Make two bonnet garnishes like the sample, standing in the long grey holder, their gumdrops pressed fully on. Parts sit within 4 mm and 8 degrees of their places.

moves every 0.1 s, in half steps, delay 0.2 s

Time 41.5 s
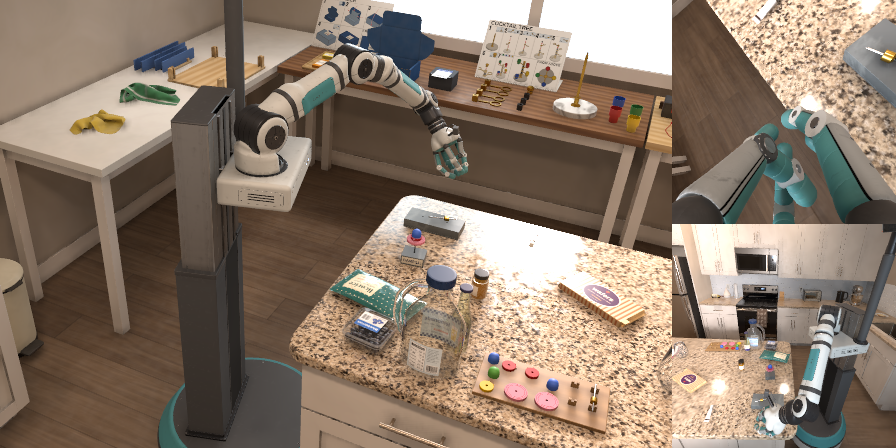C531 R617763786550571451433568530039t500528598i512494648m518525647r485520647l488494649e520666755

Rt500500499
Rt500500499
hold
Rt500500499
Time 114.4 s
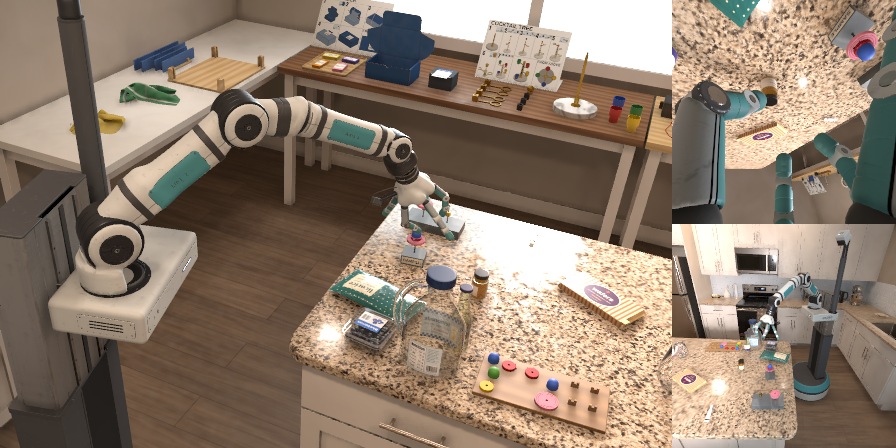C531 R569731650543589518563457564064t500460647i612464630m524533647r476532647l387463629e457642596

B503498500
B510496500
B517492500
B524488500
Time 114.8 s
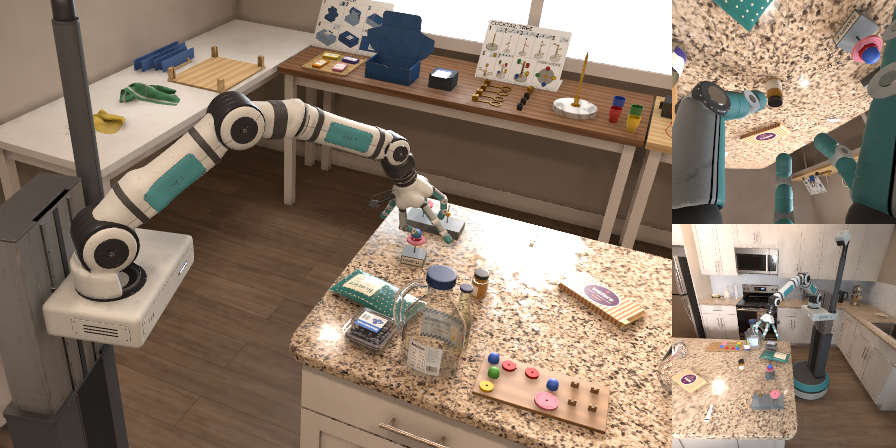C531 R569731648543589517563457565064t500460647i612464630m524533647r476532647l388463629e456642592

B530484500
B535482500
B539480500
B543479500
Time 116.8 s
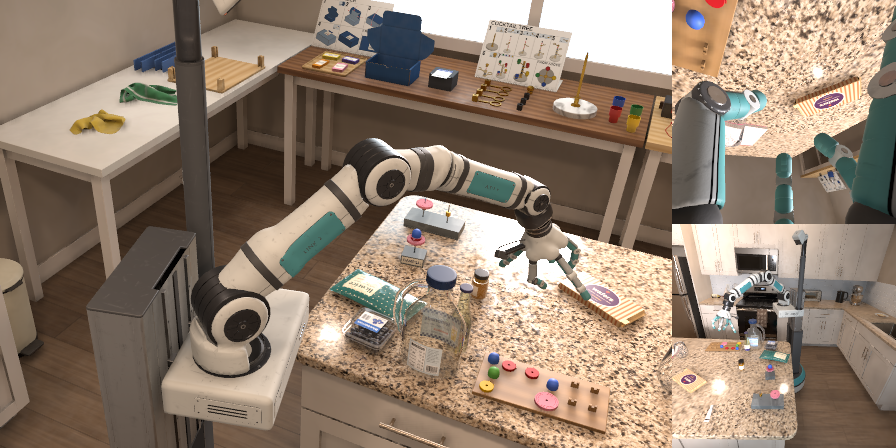C531 R638731596543589518563457564064t500460647i612464630m524533647r476532647l388463629e524642541

hold
hold
hold
hold
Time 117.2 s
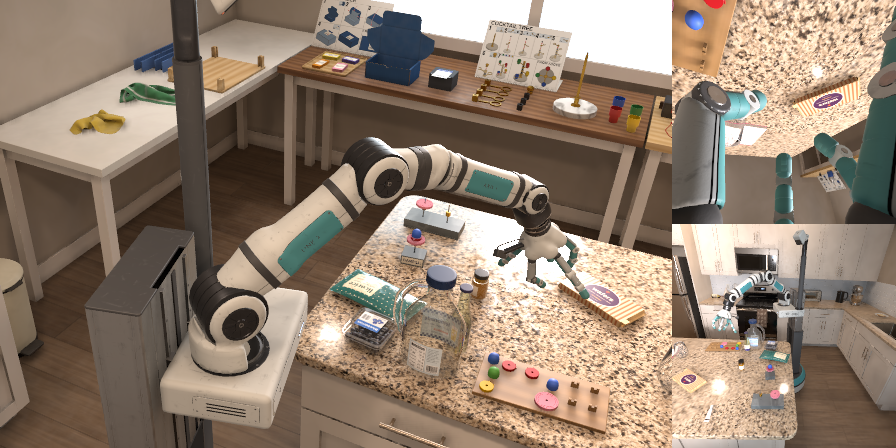C531 R637731597543589517563457564064t500460647i612464630m524533647r476532647l388463629e524642541

hold
R498506479498498500500
R501518457494494499500
R504536431490490500500
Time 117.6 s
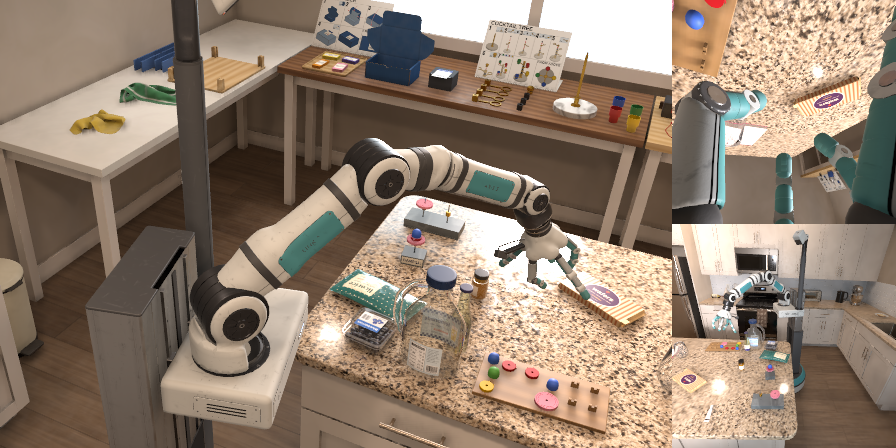C531 R637731596543589517563457564064t500460647i612464630m524533647r476532647l388463629e524642541

R504550413485486501500
R502562404484484509500
R500570406482484517500
R495580409480486526500
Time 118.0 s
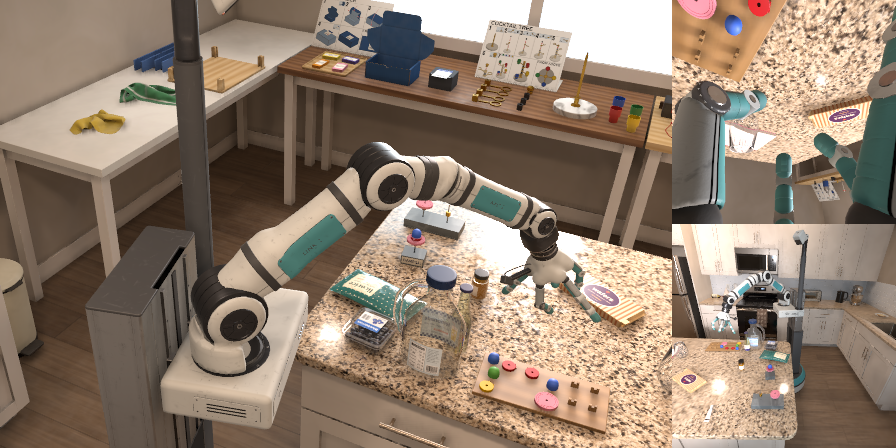C531 R639741581541590513558463573064t500460647i612464630m524533647r476532647l388463629e526642537

R491584416481486533500
R487586428486486536500
R482586439490488537500
R481584455492490527500
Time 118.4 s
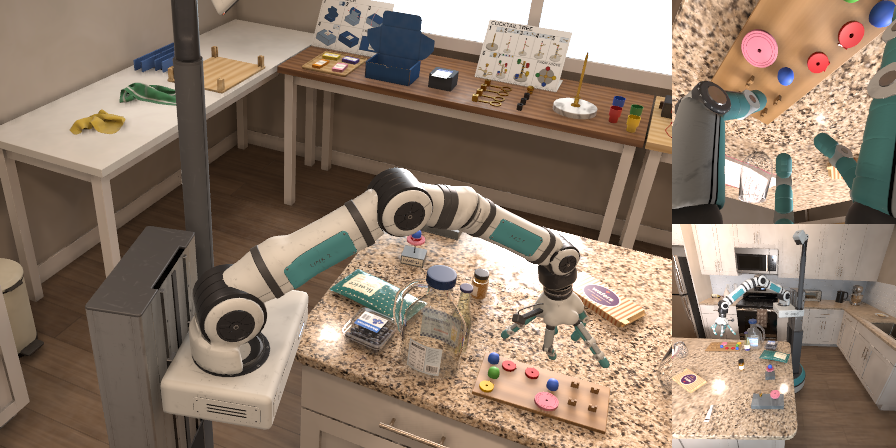C531 R637759562520598504554486583064t500460647i612464630m524533647r476532647l388463629e535652532

R484580470496494518500
R489564485498496510500
R493546494
R497522497
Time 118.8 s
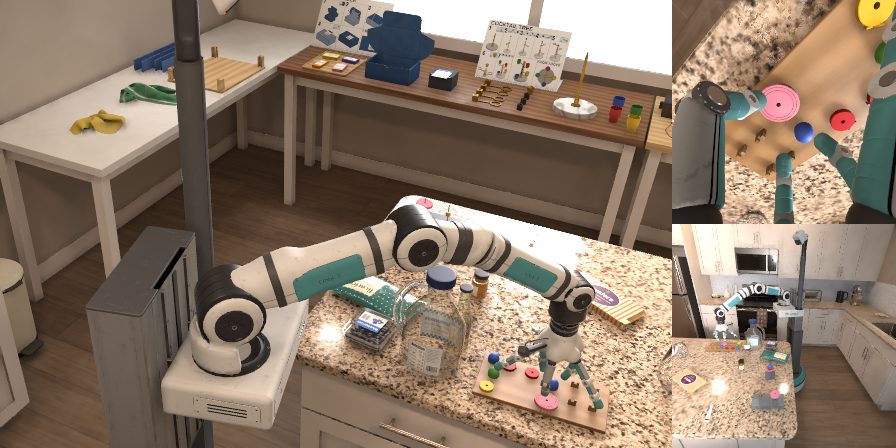C531 R634778553501600500550500587064t500460647i612464630m524533647r476532647l388463629e543669530

hold
hold
hold
R501510496
R504524493
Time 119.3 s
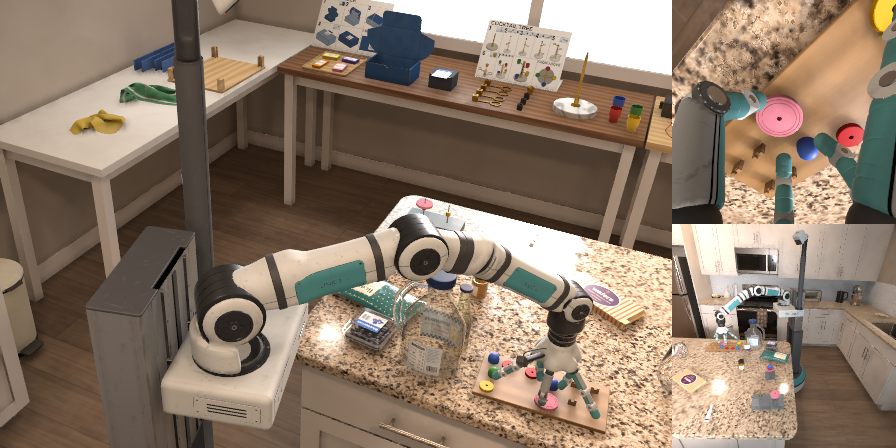C531 R634782553500600500549500587064t500460647i612464630m524533647r476532647l388463629e545674530

R502530492
R499524496
R498512498
hold
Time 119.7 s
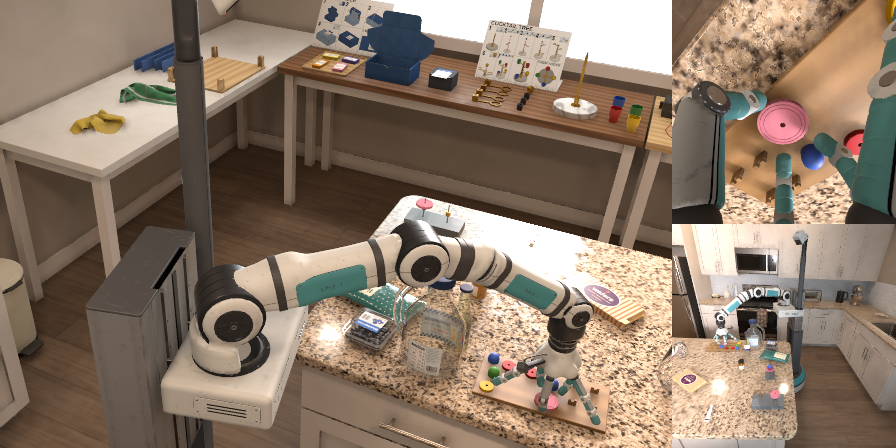C531 R634787552500600500549500587064t500460647i612464630m524533647r476532647l388463629e546678529

hold
Rt500504500m498497500r502497500
Rt500507500m496495500r504495500
Rt500510500m494492500r506492500
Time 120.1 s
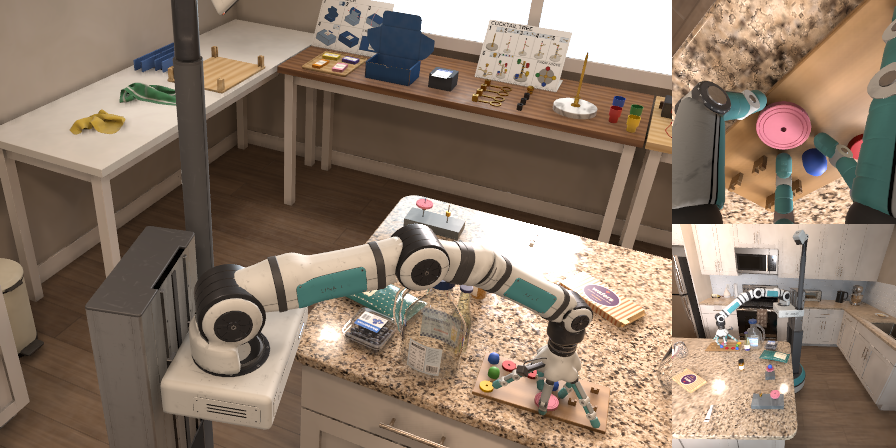C531 R635788552500600500549500587063t500460647i612464630m524532646r477532647l388463629e546679529

Rt500511500m493491500r507491500
Rt500499499m493491500r507490500
Rt500503498m500500499r501499499
Rt500504498i498500502l503501503
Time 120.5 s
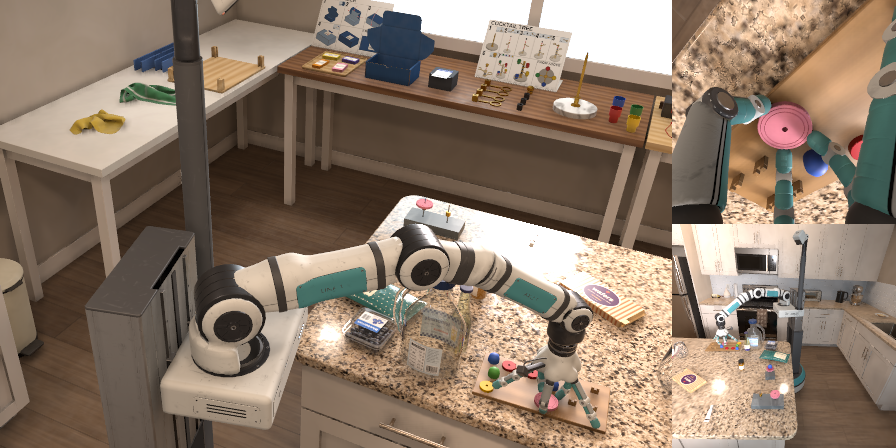C531 R635788551500600500549500587048t500467648i612464630m519525647r481526647l388463629e546679529

Ri497501503l504502504
Rr500502500
Ri497501502m499499500r500499500
hold
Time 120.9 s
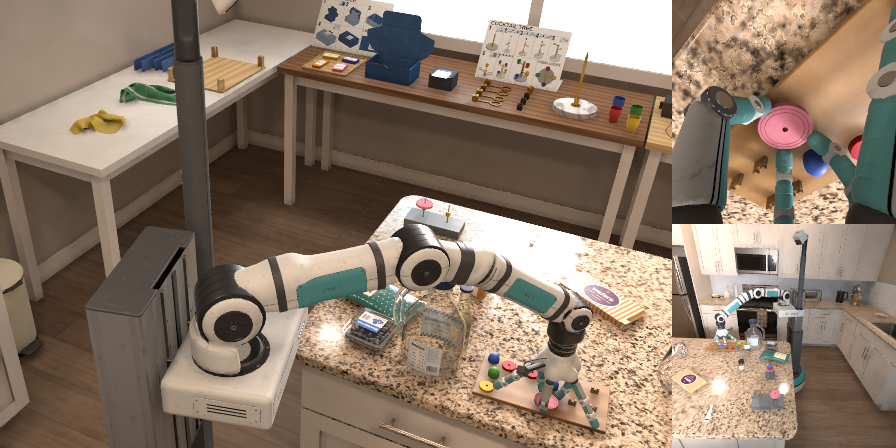C531 R635788551500600500549500587049t500467647i611464631m519526646r481526646l390464632e546680529

hold
R496484499i496501503m498498499r501499499
R498462500
R505438505501500496500
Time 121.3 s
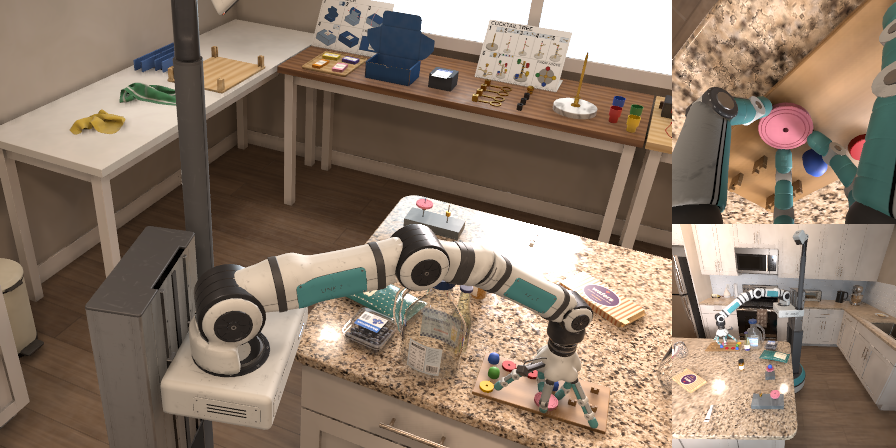C531 R635788552500600500549500587048t500468647i608465633m519526646r481525646l391465633e546680529

R512422513502498490500
R519408525503496484500
R525402534504494482500
R527400538504494480500
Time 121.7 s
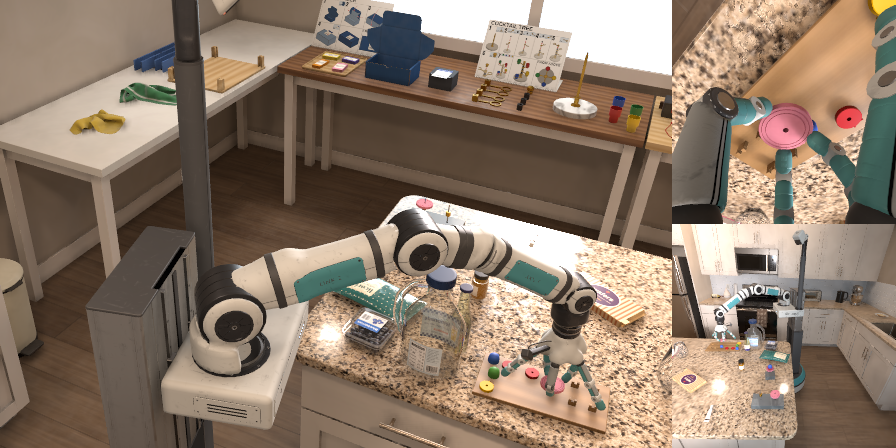C531 R637775554505600501548497588048t500468647i604466636m519526646r481525646l391465633e544671530

R527398538507494479500r502499500l501500500
R520398539507494477500
R514398542505492477500
R507398544505492477500m498498499l503501502
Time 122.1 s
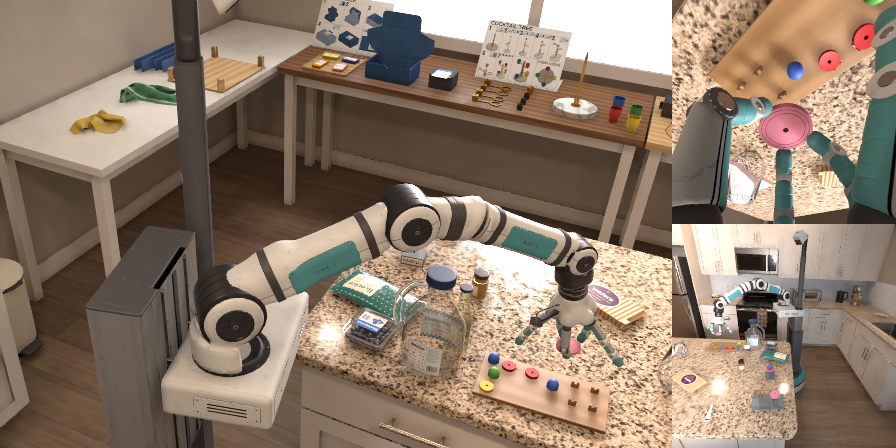C531 R644753563520598505543486589047t500468647i604466636m519526646r481525646l393465634e539660531

R503402546507492479500
R497410544507492479500
R494422540506492481500
R491440531503494486500
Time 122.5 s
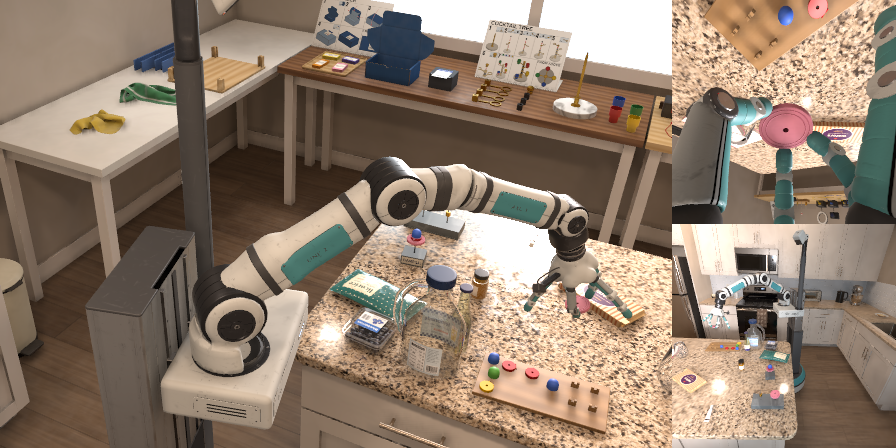C531 R646732573536593511534476591047t500468647i604466636m519526646r482525646l395466635e532647533

R493462521502496492500
R496480509
R498492500502500498500
hold
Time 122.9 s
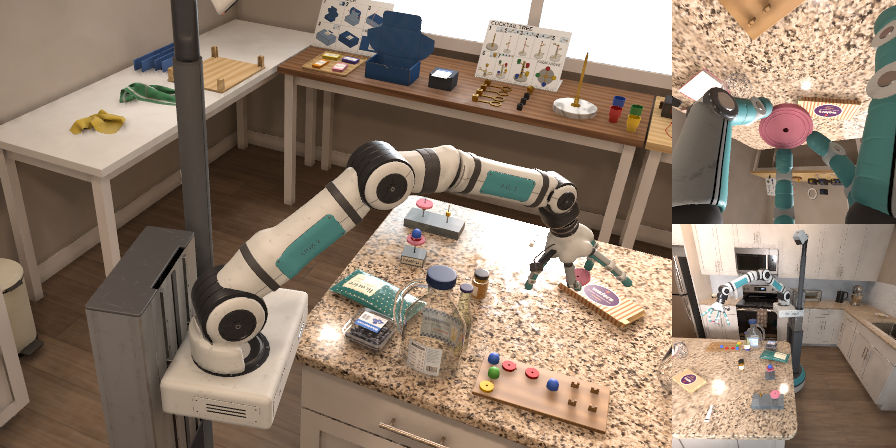C531 R645721580543589514528471592047t500468647i604466636m519526646r482525646l396466636e526640534

hold
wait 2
R495498497
hold
hold
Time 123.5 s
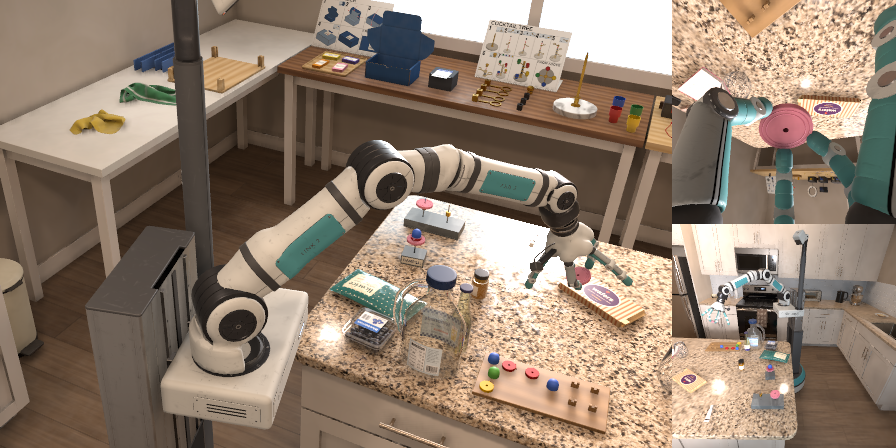C531 R646720580544589515528470591047t500468647i604466636m519526646r482525646l396466636e525640534

hold
hold
B496502500
B488506500
B479510500
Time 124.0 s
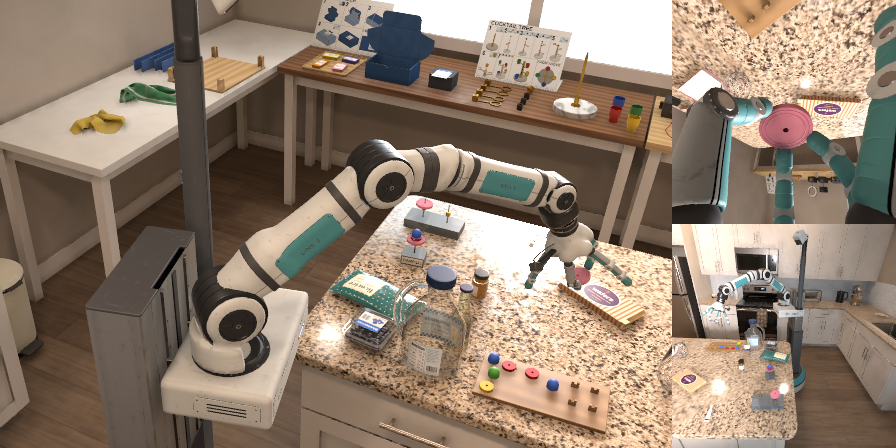C531 R645720579544589515528470591047t500468647i604466636m519526646r482525646l396466636e525639533

B470513500
R494496501 B463516500
B457519499
B452522499
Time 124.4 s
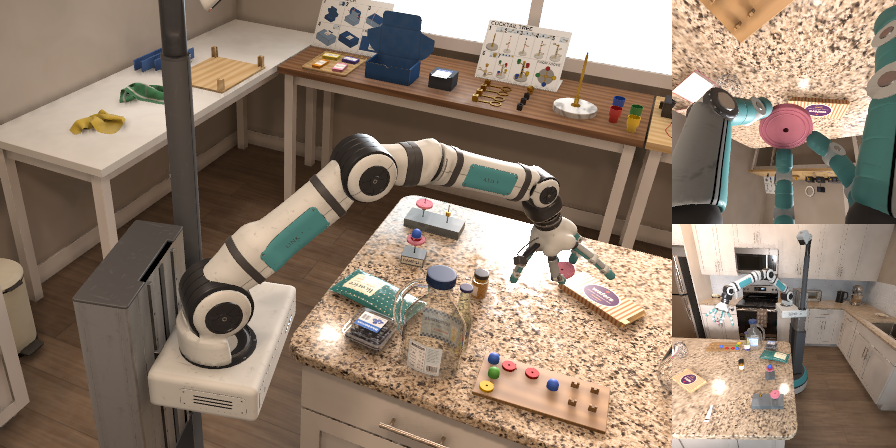C531 R636720586544589515528470591047t500469647i604466636m519526646r482525646l396466636e517639539

B448524500
B445525500
B443525500
B443525500
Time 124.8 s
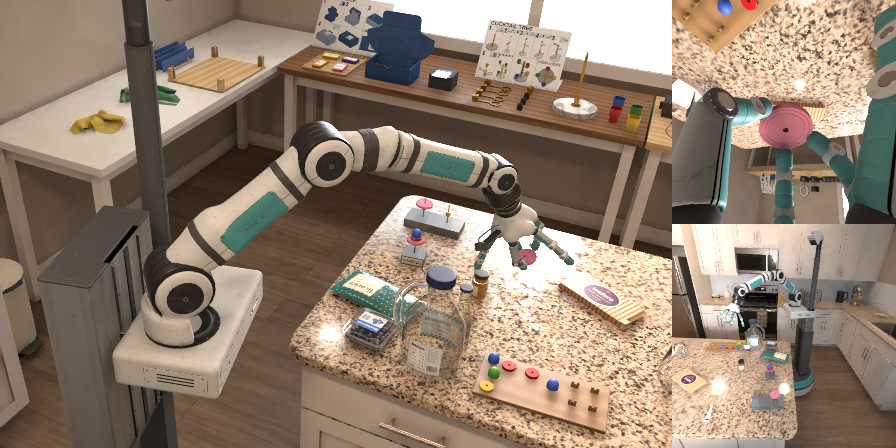C531 R617721599544589515528470591047t500469647i604466636m519526646r482525646l396466636e499639551

B445525500
B448524500
B451522500
B456520500
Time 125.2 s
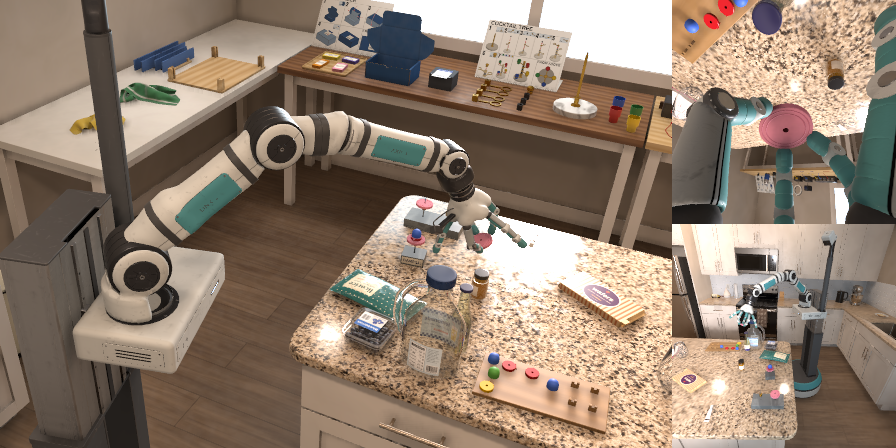C531 R594720614544589515528470591047t500469647i604466636m519526646r482525646l396466636e477639567

Rm497499499r502499499 B463517499
B470514499
B478510500
Rt500502499m501499500r500499500 B486506500
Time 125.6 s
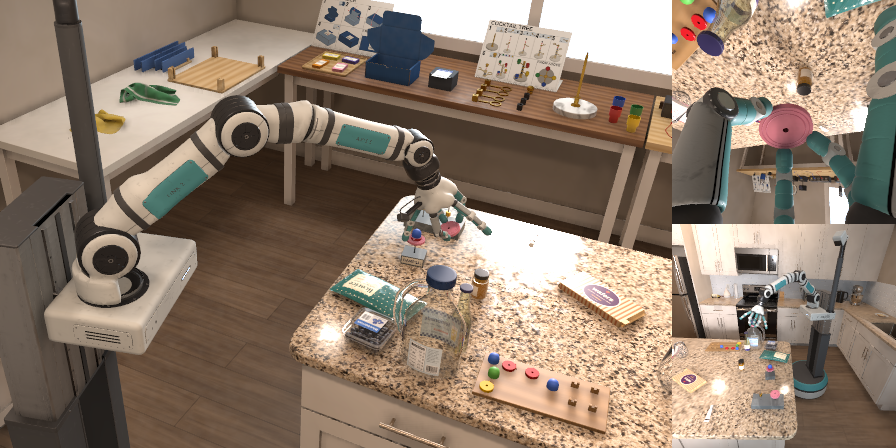C531 R578720625544589515529471591047t500469647i604466636m518526646r482525646l396466636e460640579

hold
Rt500500501i509497493m502501501r498500501l492497493
Rt500503501m499498501r501498501
Rm497496501r502497501
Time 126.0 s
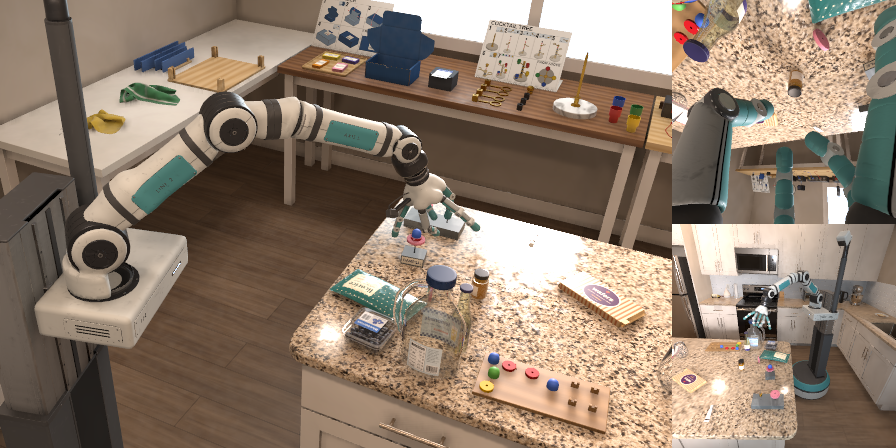C531 R573720628544589515529470591043t500471646i604466636m518525645r483524646l396466636e453639583

Rt500505500m498497501l496499497
Rt500504500m498497500r503496500
Rt500501500r501498500
Rt500503499i500501500m498498499r502497499l503501503
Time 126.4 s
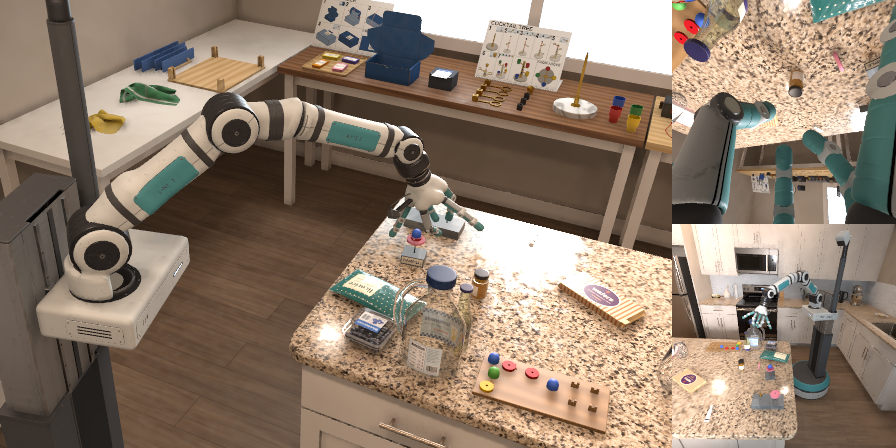C531 R574721628544589515529470591037t500474647i612463630m516522647r484522647l387463629e454639582

Ri498501501m498497499l504501504
Ri498501502l504501504
Ri499500501
Rt500501500l502501502
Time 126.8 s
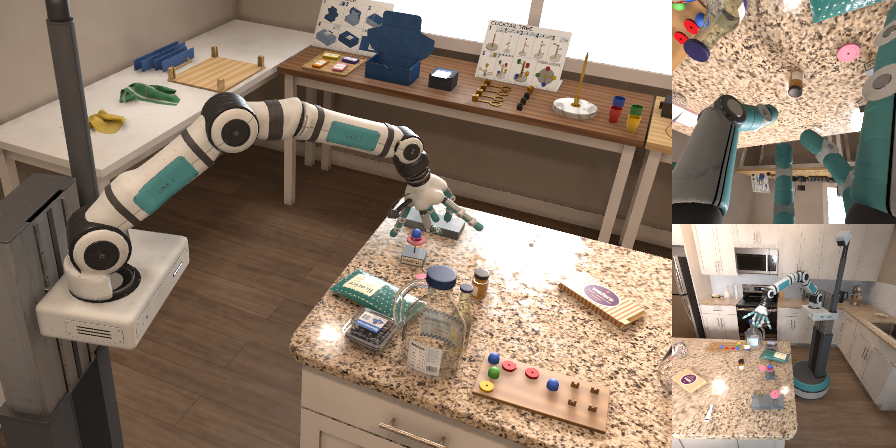C531 R574721628544589515529470591031t500477646i609465633m514520646r486519646l389464631e454639583

Rr501499500
Ri499500500
hold
Rt500501500
Rt500498501i503499498m500500501r499501501l497499497
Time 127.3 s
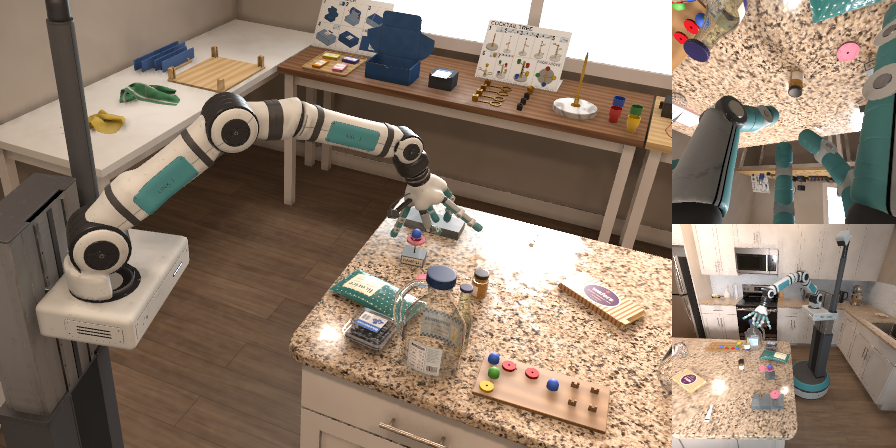C531 R574721628544589515529470591029t500478646i608465634m514519646r487518646l392465633e454639583

Ri506498495r500501501l496498496 B501503500
B503509500
B505518500
Rl496499496 B507527501
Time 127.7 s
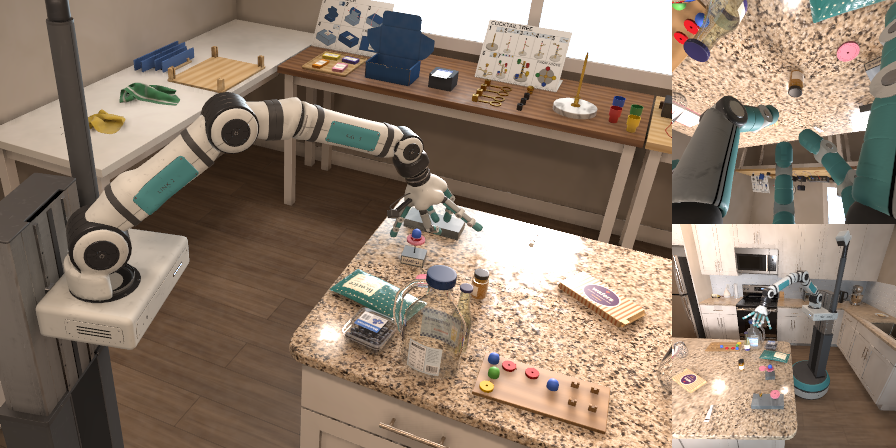C531 R574720628544589515529470591030t500477646i610464632m514519646r486519647l391465633e454639583

B509535501
B511542501
B513548501
B515554501
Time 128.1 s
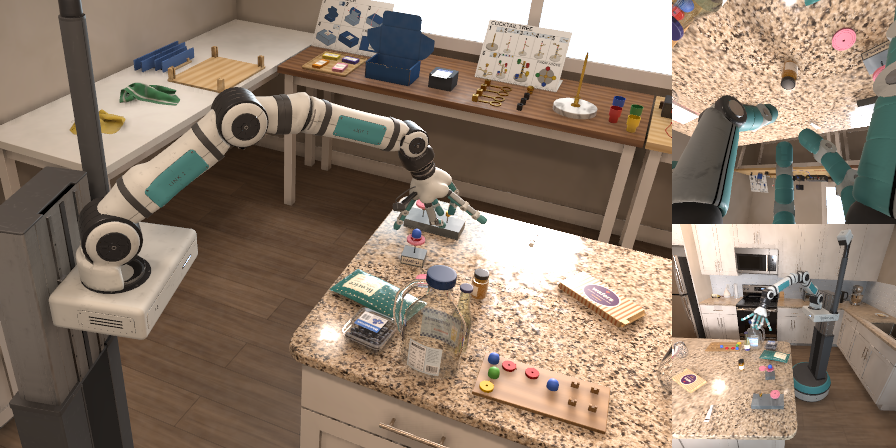C531 R578721639544589515528470591030t500477647i613463629m514519646r487519647l389464631e459640593

B516559501
B516562501
B517565501
B518567501
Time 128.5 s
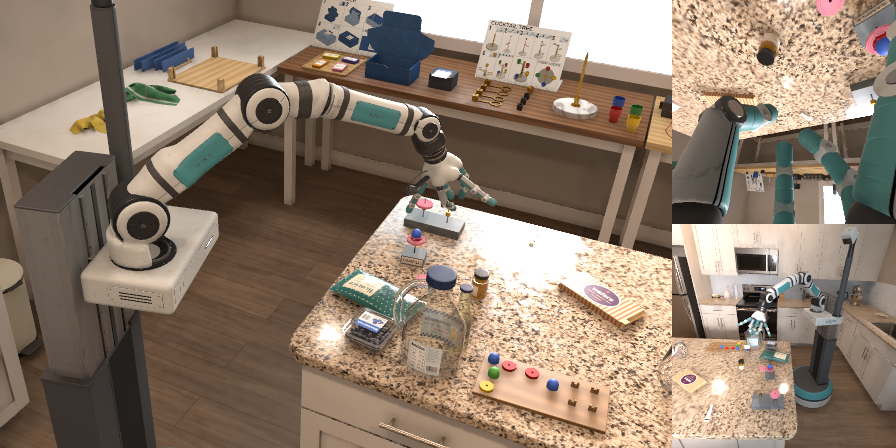C531 R589721661544589515528470591030t500477647i613463629m514519646r487519647l389464631e469640615

B518568501
B518567501
B518565501
B517562501
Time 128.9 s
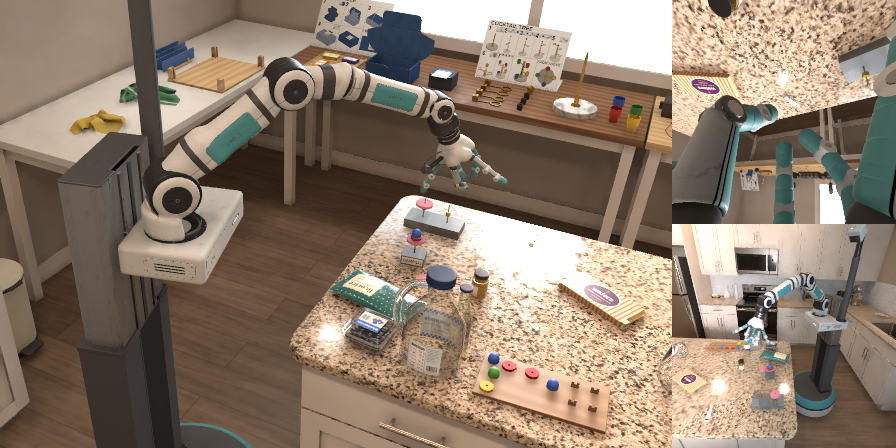C531 R601721689544589515528470591030t500477647i613463629m514519646r487519647l389464631e481640643

B515558501
B514553501
B513548501
B511542501
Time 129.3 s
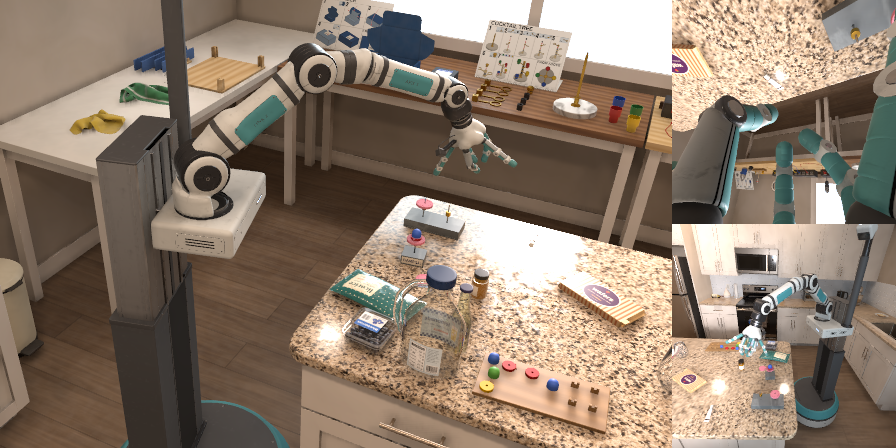C531 R613721715544589515528471591030t500477647i613463629m514519646r487519647l389464631e493639668

B509534501
B507526501
B505518500
B503510500
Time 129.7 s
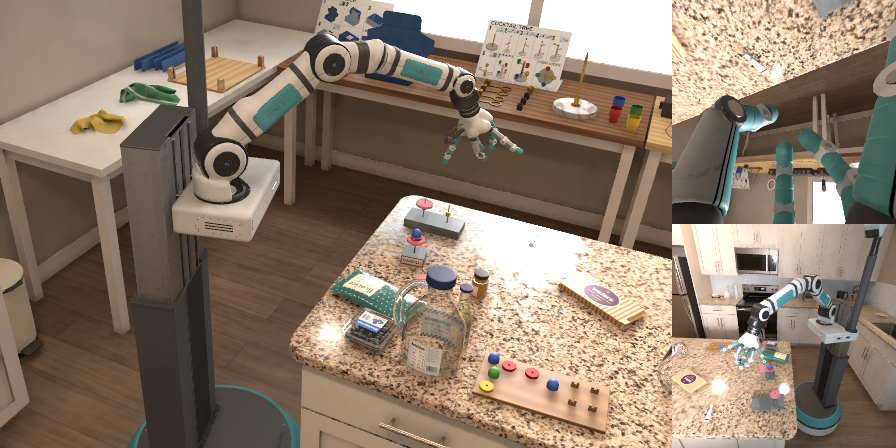C531 R621721734543589515527471592030t500477647i613463629m514519647r487519647l389464631e501639686

hold
hold
hold
hold
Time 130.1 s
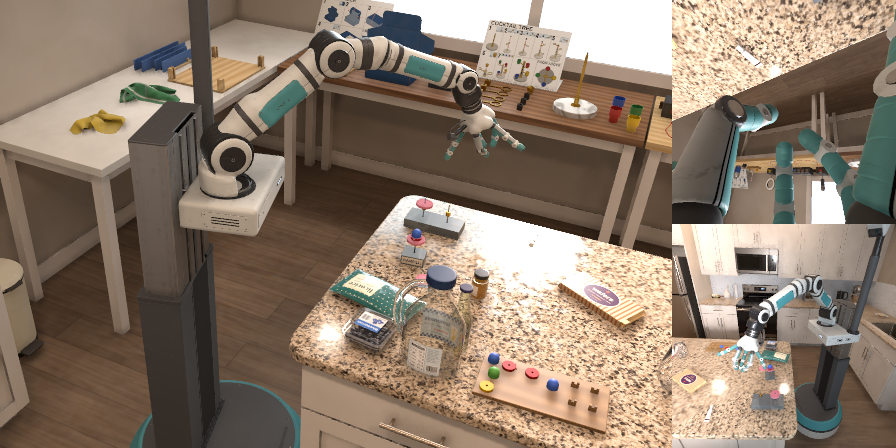C531 R623720738544589516527470592030t500477647i613463629m514519647r487519647l389464631e503639691

hold
R495504478500504500500t500497500m502502500r498502500
R488510452502510500500t500493500m504505500r496505500
R480520426504516501500t500490500m506508500r494508500
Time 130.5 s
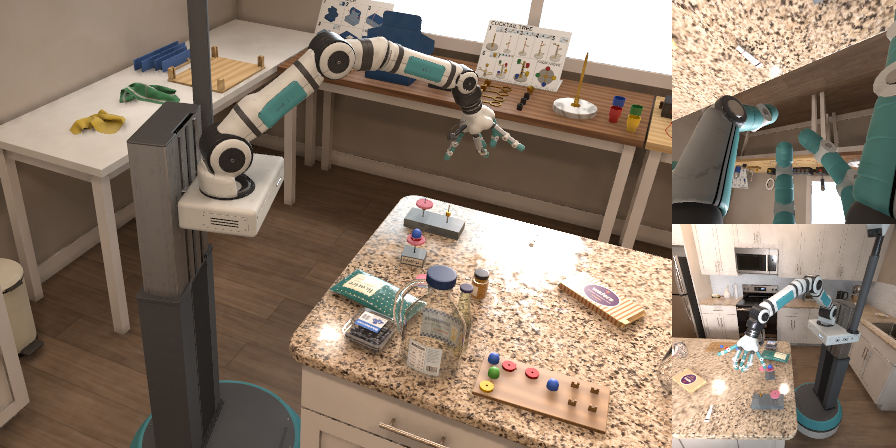C531 R623721738544589516527471592030t500477647i613463629m514519647r487519647l389464631e503639691

R470530407503520503500t500489500m507510500r493510500
R462536397503522505500t500489500m507510500r493510500
R454538395505524507500
R448540396505524507500
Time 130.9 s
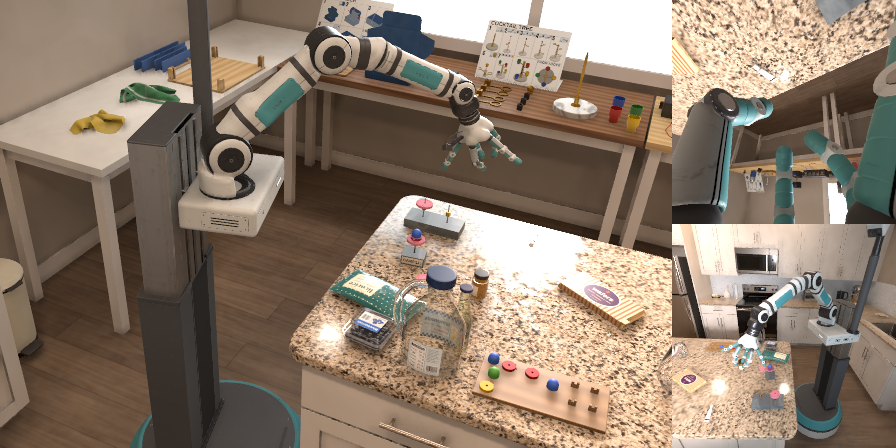C531 R619726724544589512538469587048t500467647i613463629m519525646r482525647l389464631e500634685

R443540399502524509500
R436542403501524513500
R431544407501524515500
R428546412502524517500
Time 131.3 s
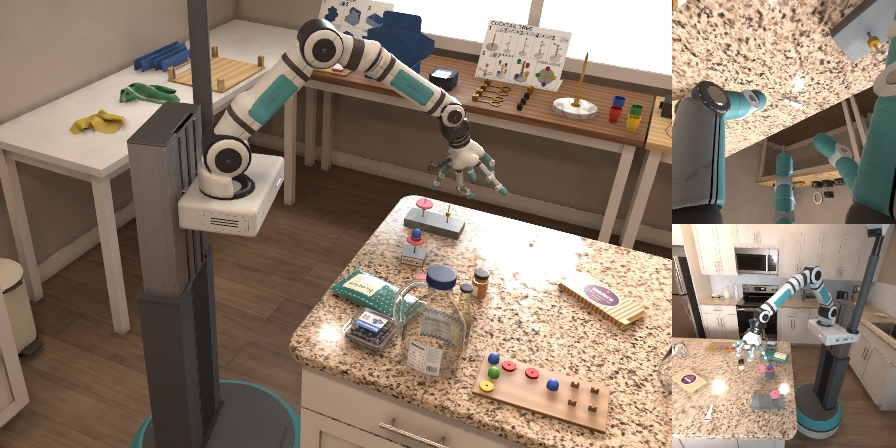C531 R609735701541591508554469578064t500460647i613463629m523532646r477532647l389464631e496628677

R426548418502524519500
R429554425501522523500
R434562436501520525500
R446572449501516523500
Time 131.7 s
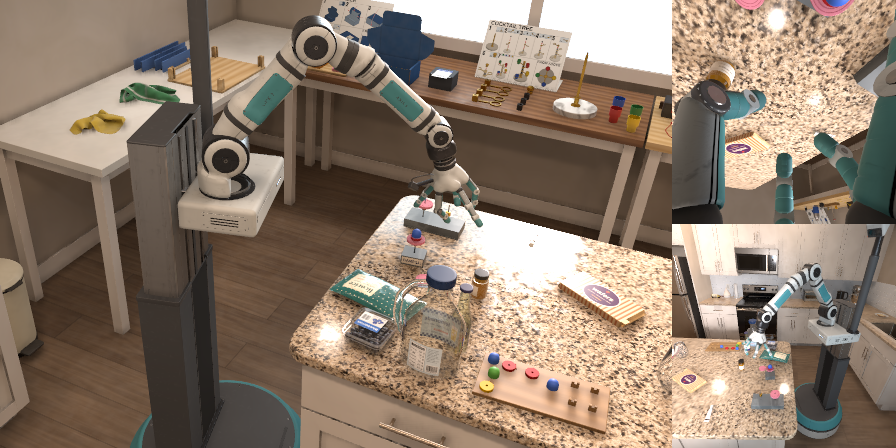C531 R593745682531595503571475566064t500460647i613463629m524532646r477532647l389464631e493624671

R457580462500512520500
R471580475500508518500
R479580483500506516500
R484578488499504514500
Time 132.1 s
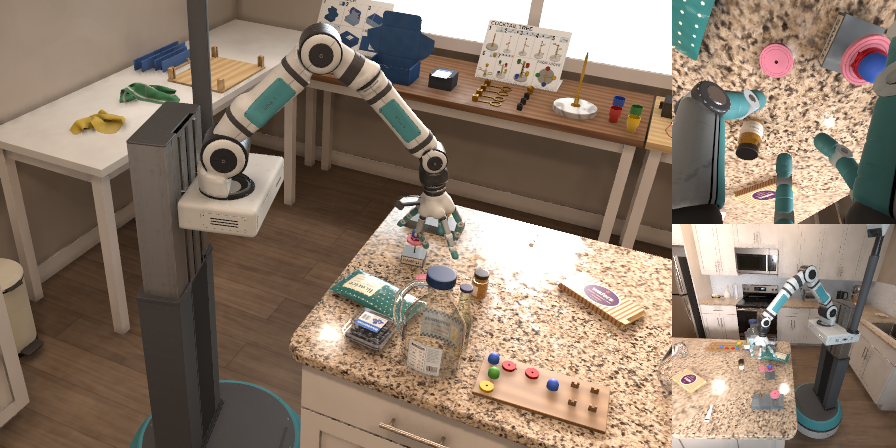C531 R581761671514599500581488557064t500460647i613463629m524532646r477532647l389464631e498629667

R489572493499502512500
R492558498500500508500
R492544498501500506500
R494522499
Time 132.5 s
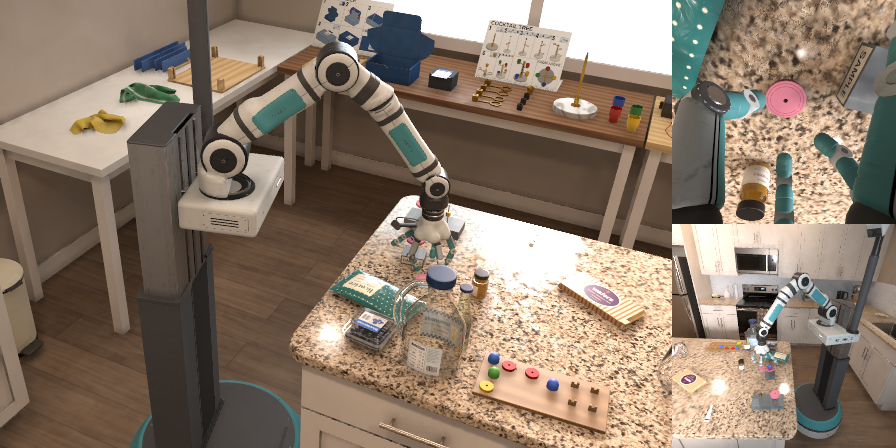C531 R578779668503600500584498554064t500460647i613463629m524532646r477532647l389464631e508639667

hold
hold
hold
R500514500
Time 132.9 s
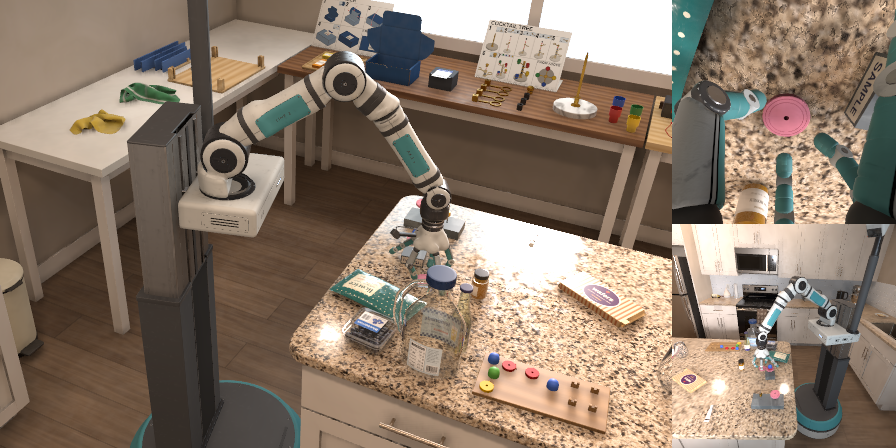C531 R577785668500600500584500554064t500460647i613463629m524532646r477532647l389464631e511644667

R500528502
R500530502
R498522500500500500500
R498512500
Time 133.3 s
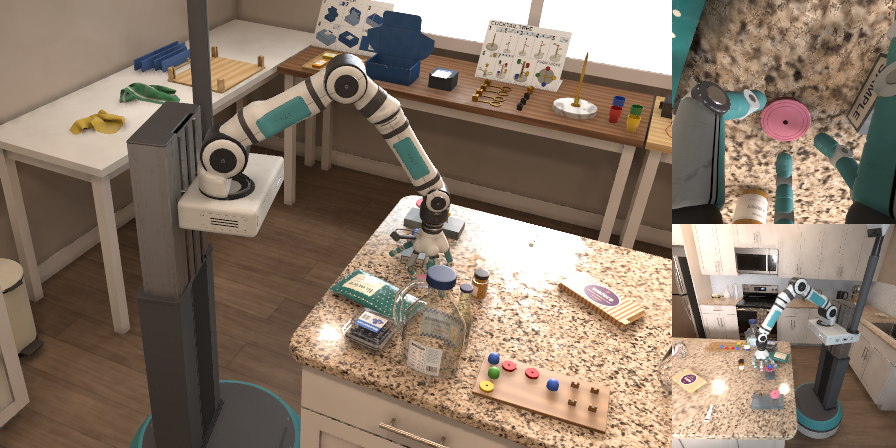C531 R577788668500600500584500554064t500460647i613463629m524532646r477532647l389464631e513646667

hold
hold
Rt500504500m498498500r502497500l498499498
Rt500507500m496495500r504494500
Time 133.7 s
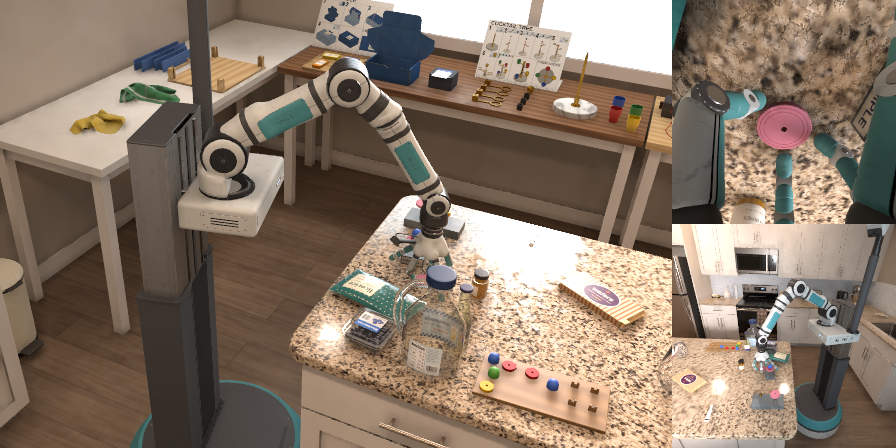C531 R578791669500600500584500554063t500460647i613463629m524532646r477532646l389464631e514648667

Rt500511500m494492500r506492500
Rt500512500m493491500r507490500
Rt500512500m493491500r507490500
Rt500502498i499500501m500499499r501499499l499500499
Rt500502497i496501504m500500498l501500501
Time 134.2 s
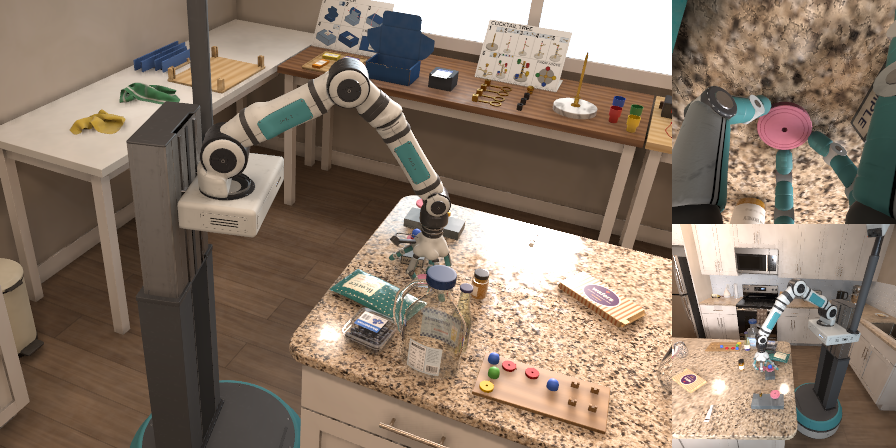C531 R578791669500600500584500554048t500468647i613463629m519526647r481526647l389464631e514648667

Rt500502497i495502504m500500498r500500498l502501502
Ri496501503
Ri498501502l502501501
Ri496501503l502501501
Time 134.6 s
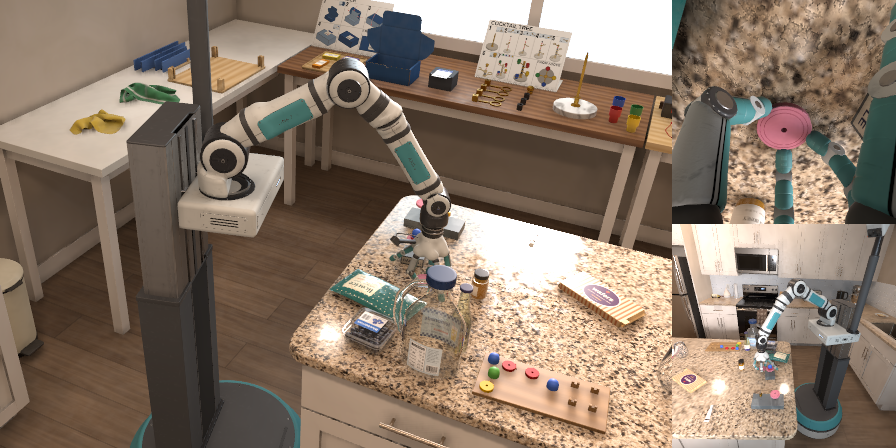C531 R578791669500600500584500554047t500468646i610464632m519525646r482525646l390464632e514648667

hold
Ri498501502l503501503
R498492498500500498500i499501501
R500472498501500494500
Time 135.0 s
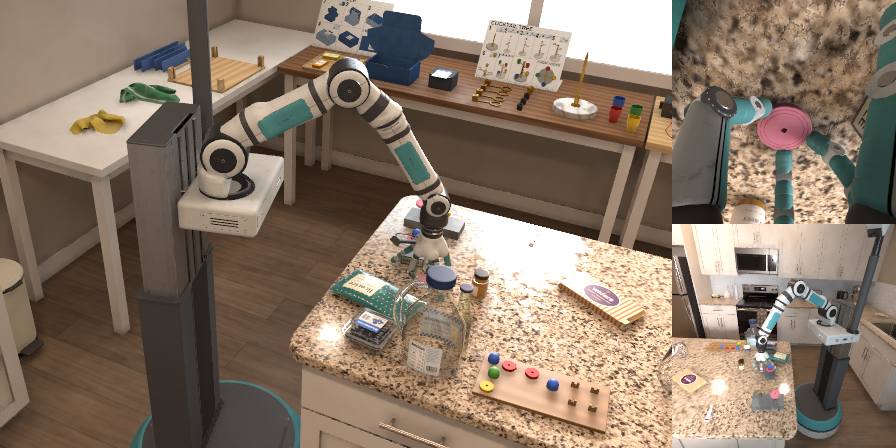C531 R578791669500600500584500554047t500468646i605466635m519525646r482525646l393465634e514648667

R504446499500500490500t500502500i500500499l500500499
R506422499500500484500i500500499l498499498
R506410499500500482500i499500500
R504406499500500482500i499500501r501499500
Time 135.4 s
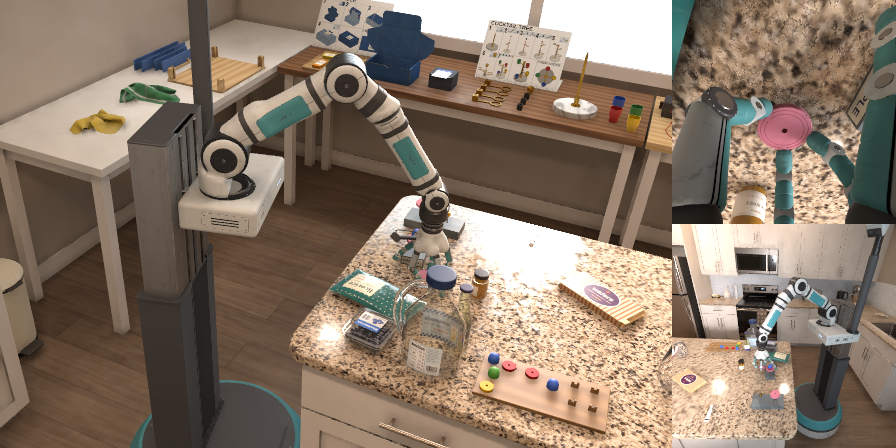C531 R579785669504600500584497554047t500469646i604466636m519526646r481525646l395466636e511643667

R502404502500500480500
R501402506501502476500
R504410519502502474500
R514426538505502470500
